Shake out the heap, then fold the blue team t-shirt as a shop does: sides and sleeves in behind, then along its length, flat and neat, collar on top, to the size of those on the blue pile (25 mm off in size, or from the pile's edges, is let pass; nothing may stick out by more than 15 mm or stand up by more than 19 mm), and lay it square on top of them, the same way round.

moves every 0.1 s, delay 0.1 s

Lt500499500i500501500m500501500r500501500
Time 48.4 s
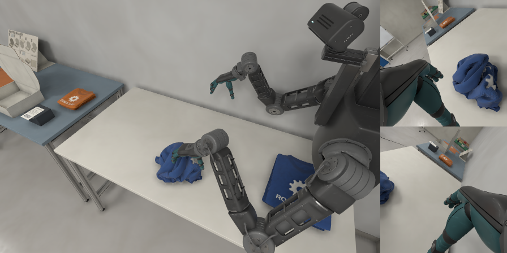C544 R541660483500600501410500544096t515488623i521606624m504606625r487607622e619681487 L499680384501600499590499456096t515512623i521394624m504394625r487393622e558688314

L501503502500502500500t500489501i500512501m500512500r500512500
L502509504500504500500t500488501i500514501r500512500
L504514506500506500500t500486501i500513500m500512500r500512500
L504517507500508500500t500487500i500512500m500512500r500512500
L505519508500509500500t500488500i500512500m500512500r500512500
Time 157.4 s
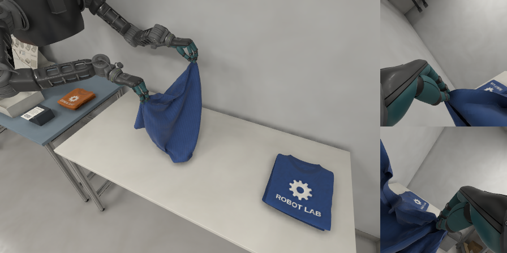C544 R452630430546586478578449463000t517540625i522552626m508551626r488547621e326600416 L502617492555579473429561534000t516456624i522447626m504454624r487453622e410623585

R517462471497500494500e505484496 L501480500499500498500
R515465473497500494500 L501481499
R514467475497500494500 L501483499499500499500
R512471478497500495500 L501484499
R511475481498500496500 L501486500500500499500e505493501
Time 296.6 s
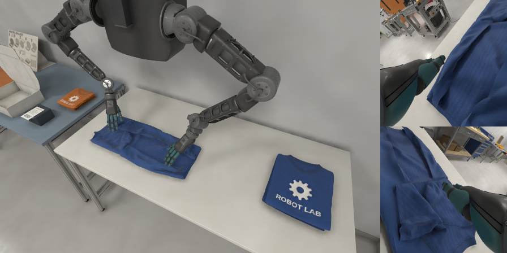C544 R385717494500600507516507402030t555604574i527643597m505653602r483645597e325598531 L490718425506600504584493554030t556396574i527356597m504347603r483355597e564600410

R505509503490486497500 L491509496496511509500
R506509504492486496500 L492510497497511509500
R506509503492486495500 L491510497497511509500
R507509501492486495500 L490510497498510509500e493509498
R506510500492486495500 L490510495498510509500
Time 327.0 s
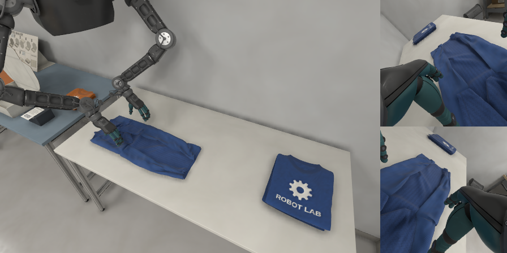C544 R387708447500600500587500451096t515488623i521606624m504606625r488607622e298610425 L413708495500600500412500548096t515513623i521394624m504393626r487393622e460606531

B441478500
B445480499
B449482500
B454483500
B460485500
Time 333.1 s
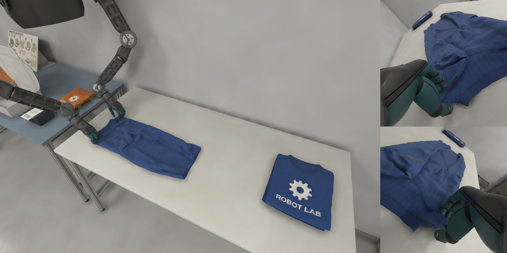C544 R351732465500600500590500456036t515521624i521572626m504572625r488573622e269620454 L375732518500600500410500544036t515479624i521428625m504428625r488427622e406620565

Ri500501500m500500501
hold
Ri500503500
Rm499503501 Lm501499501
Rt500505500i500498501m500497501r500494500 Lt500495500i500504500m500504501r500506500
hold
Rt500505500i500497501m500496501r500494500 Li500504500m500504500r500506500
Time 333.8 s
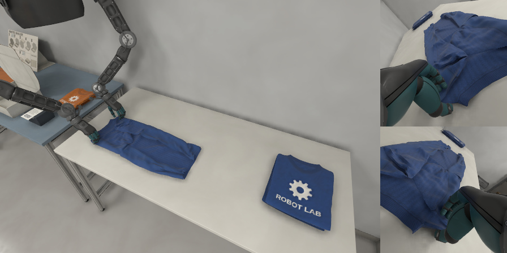C544 R352732464501600499590499456030t515524624i521569625m504569625r488570622e269620455 L376733518501600500410501544031t515476624i521430625m504431625r488431622e406620565

Rt500504500i500495500m500496500r500494500 Lt500496500i500504500m500505500r500506500
Rt500504500i500494500m500495500r500494500 Li500504500m500505500r500506500
Rt500504500i501494500r500494500 Lt500496500i500504500r500506500
Rt500504500i501494500m500496501r500494500 Lt500496500i500504500m500505500r500506500
Rt500504500i500494500m500496501r500494500 Lt500496500i500504500r500506500
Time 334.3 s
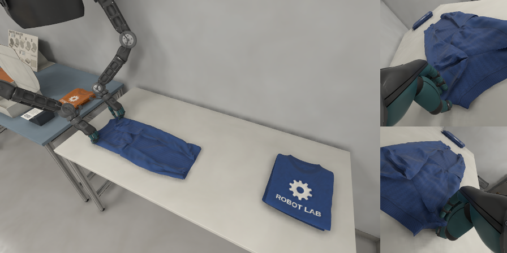C544 R352732464501600500590499456018t515530624i521562626m504563625r488561622e269620455 L376733518501600500410501544020t515471624i521435625m504437625r488440622e406620565

Rt500504500i500494500m500496500r500494500 Lt500496500i500505500m500504500r500506499
Rt500505500i500493500m500495500r500494499 Lt500496500i500504500m500504500r500506499
Rt500505500i500493499m500495500r500494499 Lt500496500i500505500m500504500r500506500
Rt500506500i500492499m500495500r500495500 Lt500495500i500505500m500504500
Rt500506499i500492498m500495500r500495500 Lt500495500i500505500m500504500r500504500
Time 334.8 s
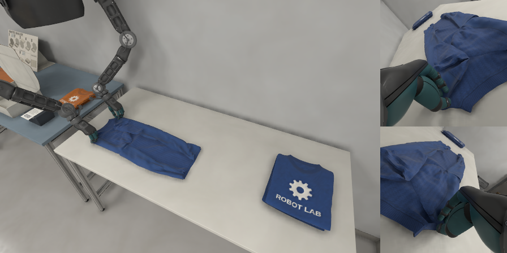C544 R352732464501600500590499456006t515534625i521555626m504557625r488552621e269620455 L376733518501600500410501544009t515466624i521441625m504443625r487449622e406620565

Rt500507499i500498499m500495500 Lt500495500i500505500m500504501
Rt500508499m500495500 Lt500494500i500506500m500504501
Rt500504499i499498500m500499500 Lt500493500i500507499m500505500r500501500
Rt502517494i499489497m500496498 Lt500492499i500508498m500506499
R496504501t504530486i498481492m501492495 Lt501492499m500502499
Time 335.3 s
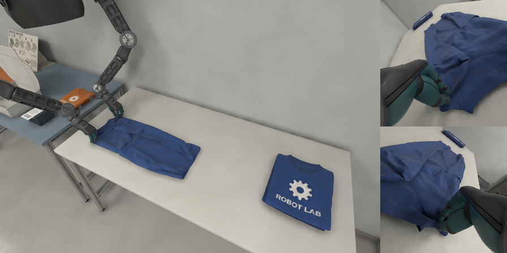C544 R352732465501600500590499456000t515539625i521551626m504552625r488547621e269620454 L376732518500600500410501544000t514460626i521448626m504448626r487453622e406620565

Rt505536479i497477488m501489494 Lt503483494i499510497m501505498
Rt505532481 Lt505470487i498516493m501509496
Lt507461478i497521489m501513494
Rt506529483
Lt508466480i498521489
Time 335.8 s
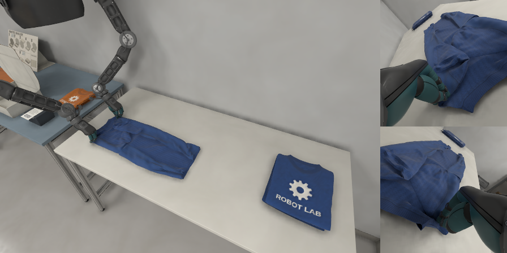C544 R352732465501600500590499456000t514547622i522549625m505549623r488547621e269620454 L376732518500600500410500544000t512452623i521453625m505449626r487453622e406620565

hold
Li497520489
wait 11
R499499500500500501500 L500500499
R502496499501500502500 L503496498500500501500
R506492496 L506492497501500502500e512493498
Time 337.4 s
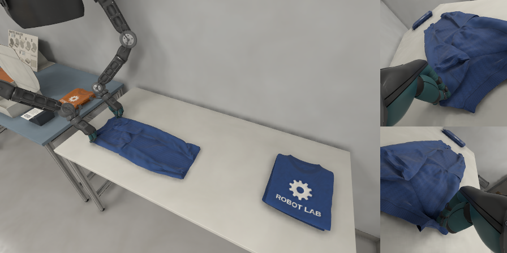C544 R352732465499600500590501456000t514547622i522549625m505549623r488547621e269620454 L376732518500600500410500544000t513451623i522453624m507448627r487453622e407620565

R509489495501500502500i496478489 L509489496501500502500m498514492
R508487496501500502500 L509487495501500502500
R508487496501499502500t506529483m500492496e507492487 L509487496501500502500
R508488495501499502500t506529483 L509487496501500502500
R509488495501500502500 L509488495501500502500
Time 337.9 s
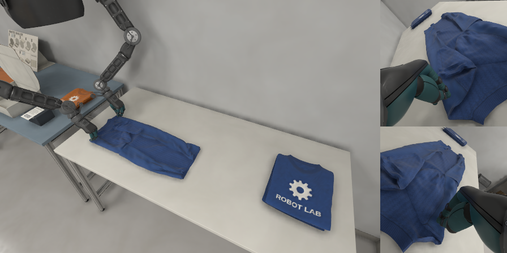C544 R356725462496600502590504457000t514548622i522549625m505549624r488547621e272616448 L380725516496600502410495544000t513451623i522453624m509446628r487453622e414615565

R506490497501500502500t503515494i498490495m500496499r500504500 L507490496501500502500t502505501i499496501m495504497r500496500
R505492498501500502500 L505492498
Rt503512496i498491496m500497499 L503495498t503491497i499505498m497507496
Rt503516492i498488495m500496498 Lt506477490i498514494m500510495
R500500500t502510494i498491496m499497498 Lt505485493i499509496m500507496
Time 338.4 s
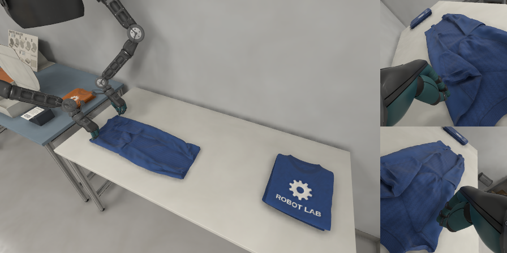C544 R358722461493600503590507457000t515548623i523551626m504549625r488551621e274615445 L383721514494600503410493544000t512451623i523453625m503447626r487449622e418613566

Rt500503497i498495498m499500500 Lt502500499i499500500m500503498
Rt500498500i498499500m499501501 Lt501508502i499495502m500501500
Rt500498500i499499500m500502501 Lt502504501i500497501m501502499
Rt500498500 Lt502502500
Lt502503501i501497501
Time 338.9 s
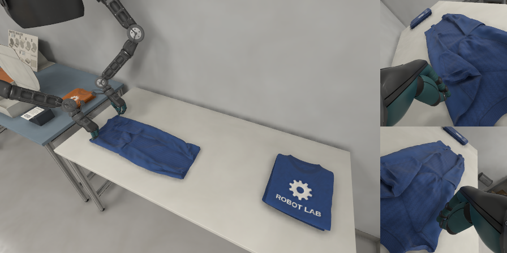C544 R359722461493600503590507457000t514545622i523551626m503549625r488551621e274615445 L382722514494600503410493544000t512453622i522453625m503447627r487449622e418613566

Lt502502500i501497501m500502499
Ri500499500 Lt501501500
hold
Li501497501m500502499
Lt501501500i502497501
R498500501499500499500t500494501i501506501m499506501r499506501 L498500501t501508501i502491502m499495500r500494501
R496499503499500498500t500481502i501517502m498519503r499518501 L495499502499500499500t500521502i502479503m499484501r500485501
R494499504499500498500t500474501i501523501m500523501r500522501 L492499503499500498500t500529502i502474503m500481501r500481500
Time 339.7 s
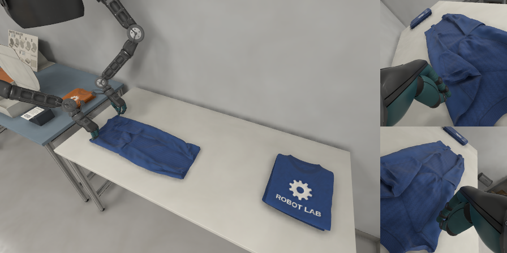C544 R358721461494600503590506457000t513540623i523554626m503554626r487555622e272615446 L382721515494600503410494543000t512458622i524449626m502444626r487446622e417613566

R493499504499500498500t500479501i500520500m501515499r501515499 L491499503499500497500t501523501i500478500m501482500r500481499e495504496
R492500505499500497500i498512499m502509498r501510499 L492500502499500497500t501512500i498486499m501489499
R492500505498500497500t501496500i498505499 L492500502498500497500t501504500i498494498m501495499
R493501506498500497500 L491501503498500497500t501500500i498499499r500498500
R494502505498500497500t501500500i499500499 L491502503498500497500
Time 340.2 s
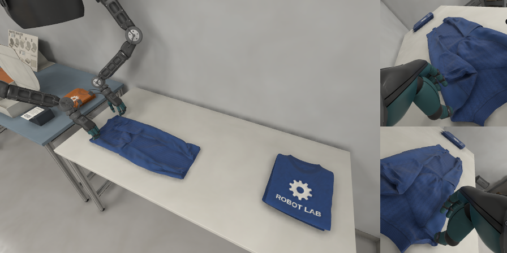C544 R355721464499600500590501457045t514516624i522577626m504576625r488576622e267616448 L378721516500600500410500544047t513484624i523422626m503423626r487424622e414616565

R493504504499500497500 L492504503499500497500t501499500
R493505503499500497500t501501501i499499500 L493505503499500497500
R494506503499500497500i500499500 L494506502499500498500t502499500i499501499m501501499
R496507503 L495507502499500498500
R497509503499500498500 L496509501499500498500
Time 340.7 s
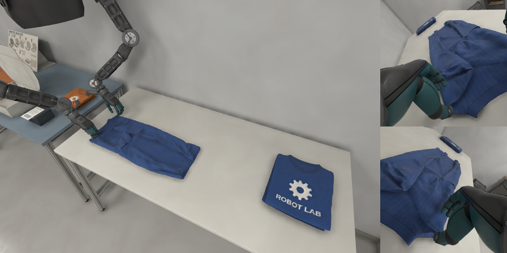C544 R351724466504600498590495457045t515517625i521576626m504576625r488577622e264617451 L374724517504600498410505544044t515483624i521424626m504424625r487423622e409619565

R498509502 L496509501
R497509503499500499500 L497509501500500499500
R499508501 L498508501499500498500
R498508501500500499500 L498508500
R498507501500500499500e503502503 L498507501
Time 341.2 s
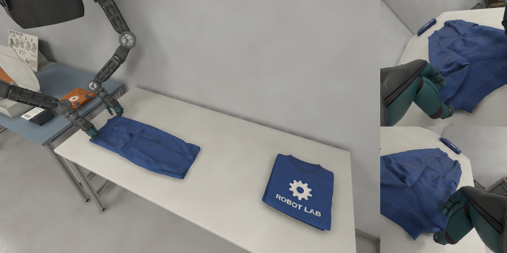C544 R351728467506600497590493457044t515517625i521576626m504576625r488577622e264619455 L373728517507600497410508544044t515483624i521424625m504424625r487423622e404621564

Re503501502 L500504500
R501501500
hold
hold
R500501500499500499500 L500501500500500499500
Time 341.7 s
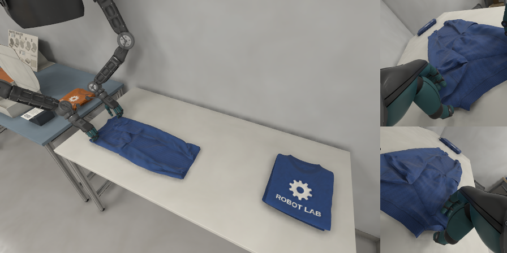C544 R350730467507600497590492457044t515517625i521576626m504576625r488577622e265620456 L372730518508600496410508544044t515483624i521424625m504424625r487423622e403622564

R500502500 L500502500
R499503500499501498500 L499504501499500498500e493504505
R500504499 L499504501e492505507
R499505501499500498500 L499505501499500498500
R500504501499500498500 L500504499498500498500
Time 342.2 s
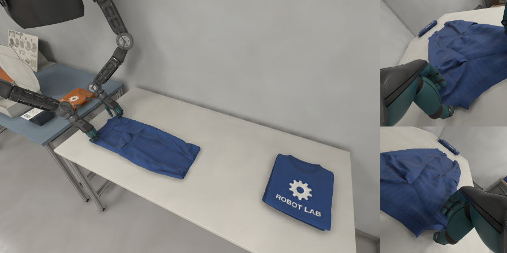C544 R350731467510599495589489457044t515517625i521576626m504576625r488577622e265621458 L372731518510599496411511544044t515483624i521424625m504424625r487423622e399623565

R499504500499500498500 L499504500499500498500
R500505500499500498500 L499504501499500498500e492504504
R500506500499500498500 L500504500499500498500e492505507
R499507500t500501500 L501505501t501501501e492505506
L502505501
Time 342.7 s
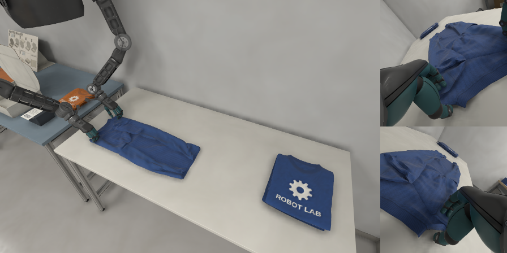C544 R350732467513599494589486457045t514516624i521576626m504576625r488577622e265621459 L371732517513599494411515543043t514481623i521424625m504424625r487423622e396625567

Rt502501500
Lt503503501
hold
Rt501505501i500494500m500495500r500495500 Lt502498501i500505500m500504500r500505500
Rt501504501 Lt502497501
Ri500494500m500495500r500495500 Li500505500m500504500r500505500
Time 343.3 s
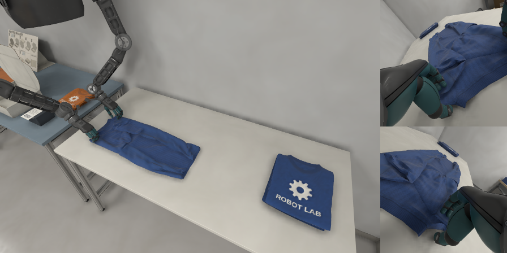C544 R350732467512599495589487457043t514517624i521575626m504575625r488576622e265621459 L371732517512599494411514543041t513481624i521425625m504425625r487425622e396625568

Rt501504500i500494500m500495500r500495500 Lt502497500i500505500m500504500r500505500
Rt501504500i500494500m500495500r500495500 Lt502497500i500505500m500504500r500505500
Ri500494500m500495500r500495500 Li500505500m500504500r500505500
Rt501504501i500493500m500494500r500495500 Lt502497501i500505500m500504500r500505500
Rt501505501i500493500m500494500r500495500 Li500505500m500504500r500505500
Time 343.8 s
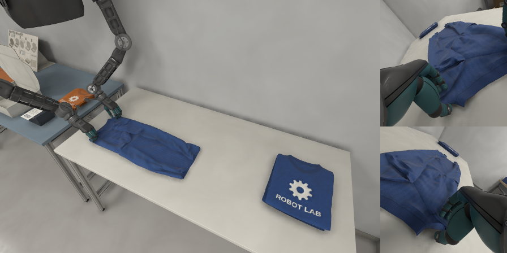C544 R350732467512599495589487457032t514519624i521565626m504567626r488567622e265621459 L371732518512599494411513544031t513478624i521433625m504432625r487433622e396625568

Ri500493499m500494499r500495500 Lt502496500i500505500m500504500r500505500
Rt501507500i500493500m500494500r500495500 Lt502495500i500505500m500505500r500505500
Rt501508500i500494500m500495500r500495500 Lt502494500i500505500m500505500r500505500
Rt501509500i500494500m500495500r500494500 Li500505500m500505500r500505500
Rt501509500i500492499m500494500r500494500 Lt502494500i500506500m500505500r500505500
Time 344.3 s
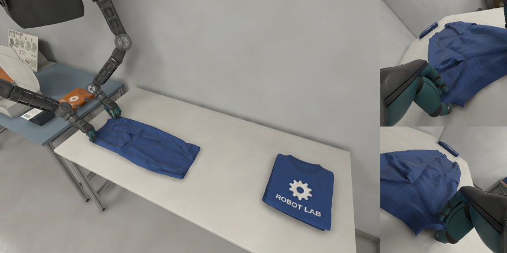C544 R350732468512599495589487457021t514520625i521554626m504557626r488559622e264621459 L370732518512599494411513544022t513477624i521442626m504439625r487442622e396625568

Rt501511499m500494500r500494500 Lt502493500i500506500m500505500r500506500
Rt501512499m500494500r500494499 Lt502492500i500506500m500505500r500506500
Rt501513499m500494500r500494499 Lt502492500i500507499m500505500r500506500
Rt501510499r500494500 Lt501492500m500505500r500505500
Rt501509499 Lt501492500i500504499m500506500
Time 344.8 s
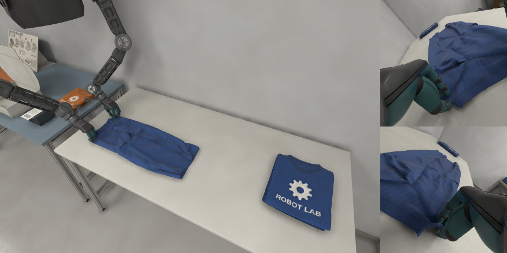C544 R350732467512599494589486457004t514529625i521547624m504549626r488550621e265622459 L371732517512599494411514543008t514471625i521451625m504446626r487451622e396625568

Rt500508499m500500499 Lt501493500m500506500
R498506499499500499500t500506500 Lt501492500m500506500
Rt501516495i499495498m501495498 Lt500494499i499500500m500501499
Rt503529488i498486494m501490496 L501505503500500499500t502481494i498509496m500506497
Rt504538480i497479489m501487493 Lt504468486i497519491m501510494
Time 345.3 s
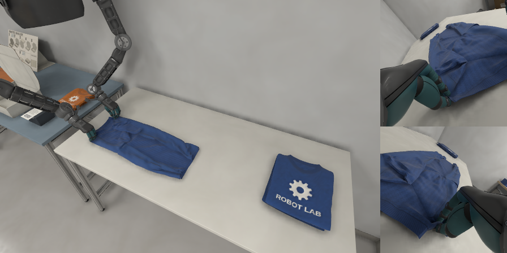C544 R350732467514599494589485457000t516535624i521549625m504547625r488547622e265622460 L372732517513599493411515543002t515466626i521450626m504449626r487453622e396625568

R498505500m502489494 L501505502t505459479i497524488m501514493
Rt505536481
Ri498479489
Rt504536482
hold
Ri497478489
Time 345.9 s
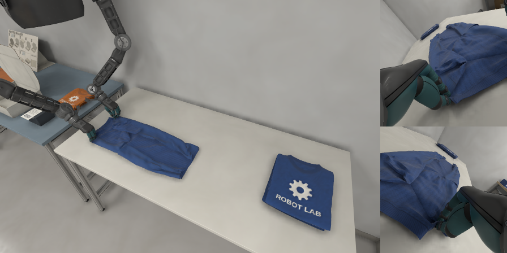C544 R351732467514599493589484457000t516537624i521549625m504546624r488546622e265622460 L372733517514599493411516543000t515465625i522452625m504451625r487453622e396625568

hold
Rt504536481
R497504500t504537481i497478488
hold
Lt505460479
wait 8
R501495498501500501500 L505495500501500501500
R505488495501500502500 L508486498
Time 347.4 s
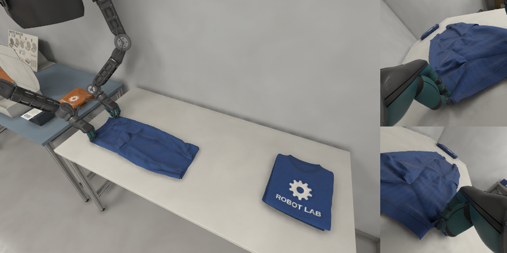C544 R351732467514599493589484457000t516538624i521549625m504545624r488546622e265622459 L372732517514599493411516544000t515465625i522452625m504451625r487453622e397625568

R510484493501500502500 L512482495501499502500
R512483494501500502500 L512483494501499503500t505460479
R511484494502500503500 L513483494501500503500
R513484493502500503500e508492484 L513483493501501503500
R514483492501500503500 L514482492501500503500
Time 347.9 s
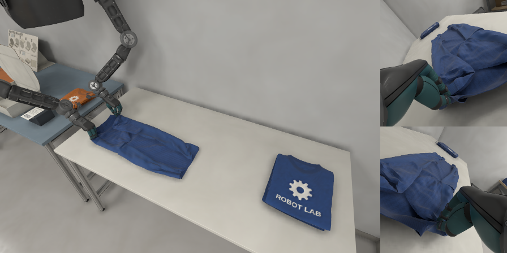C544 R356724464510599496590490457000t517538624i521549625m504545624r488546622e266618452 L378723515510599495411511543000t515464625i522452625m504452625r487453622e408620570

R515482493501500504500 L515482492502500503500e521488500
R515483493502500504500 L515482493502500503500e521487500
R515483492502500504500 L516482492502500503500e520487502
R515483492502500503500 L516483492502500504500i496522488e519487503
R515484493502500503500 L515484493502500504500e518487503
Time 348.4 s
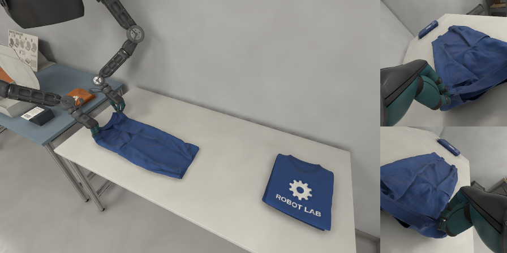C544 R363714460503600498590497456000t517538624i521549625m504545624r488546622e271614445 L385714511504600499410504544000t516464625i522452625m504452625r487453622e419613571

R514485493502500503500 L515484493501500503500e516487503
R513486494501500503500 L514485493501500503500
R512487494501500503500 L512486493501500503500
R512488495501500503500 L511488495502500503500
R510489495501500503500 L510490495
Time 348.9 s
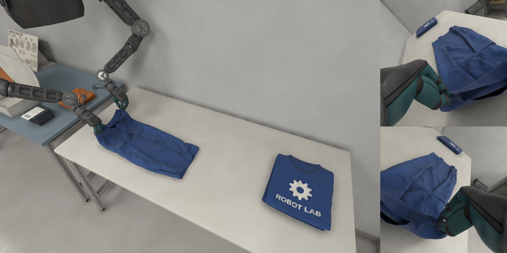C544 R370707457498600501590502456000t517538624i521549625m504545625r488546622e276611441 L392706508498600501410498544000t516464625i522452625m504452625r487453622e425608573

R508491496501500502500 L509491496501500502500
R504495498 L505495498
R502499499 L502498499
hold
hold
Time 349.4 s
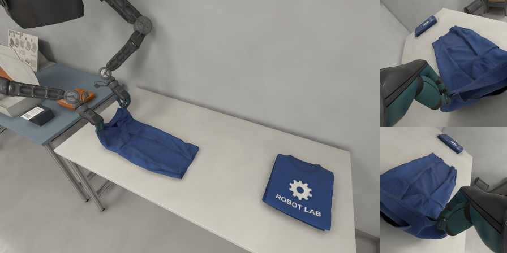C544 R373704456495600502590505456000t517540624i522550626m504545625r488546622e279610439 L395703506495600502410495543000t516464625i522452625m504452625r487453622e428606574

hold
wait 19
Le502498496
L499500500e506492485
Le509486475
L500500499e509482470
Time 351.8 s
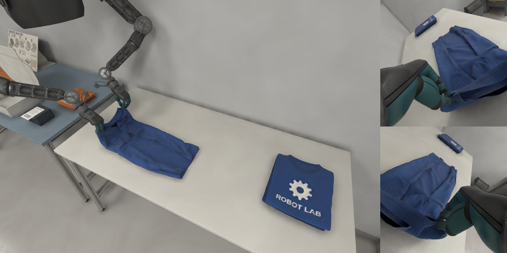C544 R373704456495600502590505456000t517540624i522550626m504545625r488546622e279610439 L395703506495600502410495543000t516464625i522452625m504452625r487453622e430603568

L500501500e507482469
Le505481468
L499500500e503481466
L499500500e501480465
L499500501e498480465
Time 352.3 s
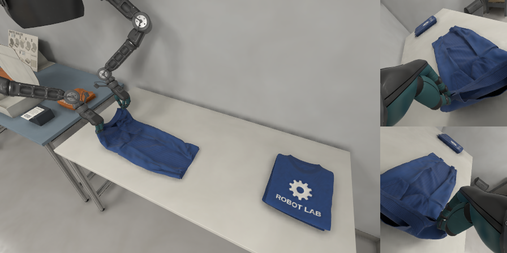C544 R373704456495600502590505456000t517540624i522550626m504545625r488546622e279610439 L395703506495600502410495543000t516464625i522452625m504452625r487453622e432593551

Le497484474
hold
L500500500501500500500
hold
hold
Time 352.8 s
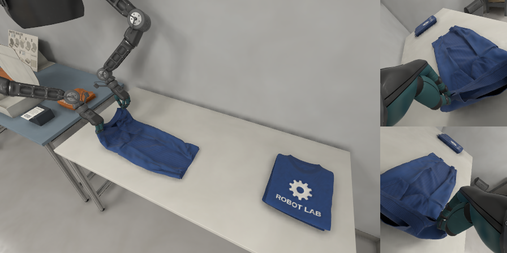C544 R373704456495600502590505456000t517540624i522550626m504545625r488546622e279610439 L395703506495600502410495543000t516464625i522452625m504452625r487453622e431589544

hold
hold
R504495497501500501500 L505495498501500501500e506497508
R509490495501500502500 L510490495501500502500e511495516
R514486494501500503500 L514486493501500503500e514493520
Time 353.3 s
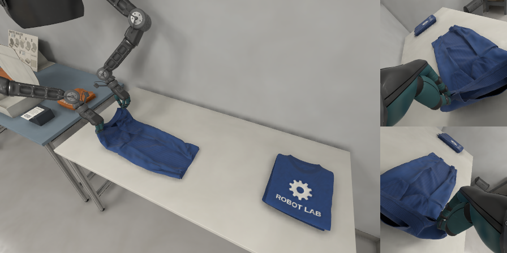C544 R375702455494600503590507456000t517540623i522550626m504545625r488546622e280609438 L397701505494600503410493543000t516464625i522452625m504452625r487453622e434588547

R514486494502500504500 L514485493501501503500e514493521
R515484492502499504500 L516483492501501504500e514492522
R516483491502499504500 L518482491502500504500e513491522
R518482491502500504500 L519481491502500504500e511491521
R518481491502500504500 L519480490502500504500e510491520
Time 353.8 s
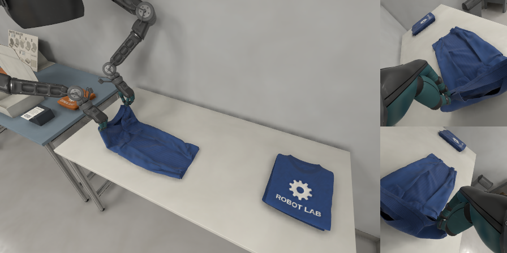C544 R383693451487599507589515457000t517540623i522550626m504545625r488546622e288604434 L406692501487599506411486543000t516464625i522452625m504452625r487453622e440583559

R520480491502500504500 L520479490502500504500e510487515
R520479489502500505500 L521479490502500505500e510481509
R521479489502500505500 L522478489502500505500
R522479489502500505500 L522478489502500505500
R521479490502500505500 L522479489503500505500
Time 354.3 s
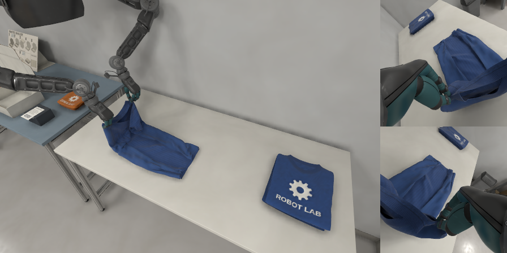C544 R393682446479597510587524458000t517541623i522550626m503545625r488546622e299599432 L416680496479597510412477542000t516464625i522452625m504452625r487453622e445574565

R521479489502500505500 L522479489503500505500
R521480489502500505500 L522478489502500504500
R520480490502500505500 L521479490502500504500
R520480490502500504500 L520480490503500505500e504483500
R519482490502500504500 L519481490502501505500
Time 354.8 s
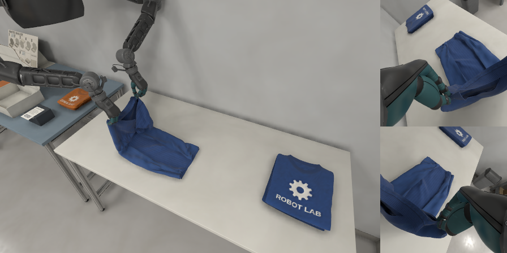C544 R404671440470594514585533459000t517541623i522551626m503546625r488546622e311594432 L428669491470594514415467541000t516464625i522452625m504452625r487453622e448566567

R518484491502500504500 L519482491502501504500
R517485492502500504500 L518485492502500503500
R515487492501500503500 L516486491502500503500
R514488493501500503500 L514487492502500503500
R513490494501500503500 L513490494502500503500
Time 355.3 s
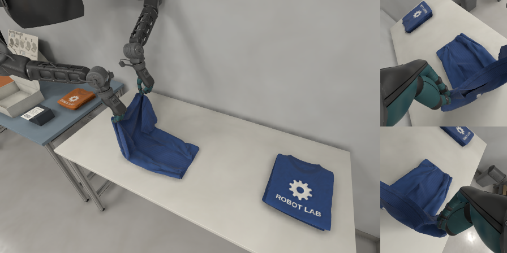C544 R413664436464592517582540460000t517541623i522551626m503546625r488546622e321589436 L436661486464592517417460540000t516464625i522452625m504452625r487453622e449561566

R511491495501500503500 L511492495501500503500
R506495497e510493502 L507494497
hold
hold
hold
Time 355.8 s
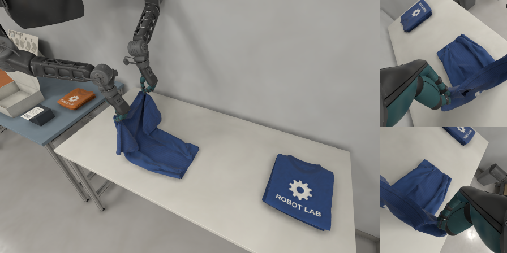C544 R415661435462591518581542460000t517541623i522551626m503546625r488546622e326586437 L439658485462591518419458540000t516464625i522451625m504452625r487453622e449560567

hold
hold
hold
hold
hold
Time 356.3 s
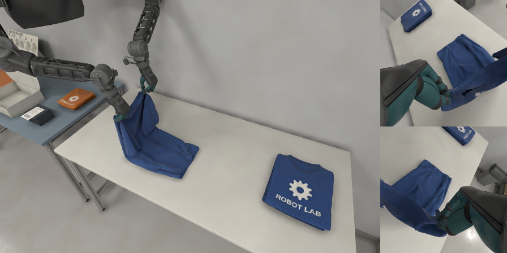C544 R415661435462591518581542460000t517541623i522551626m503546625r488546622e326586437 L439659485462591518418458540000t516464625i522451625m504452625r487453622e449560567

hold
hold
L500500499
hold
hold
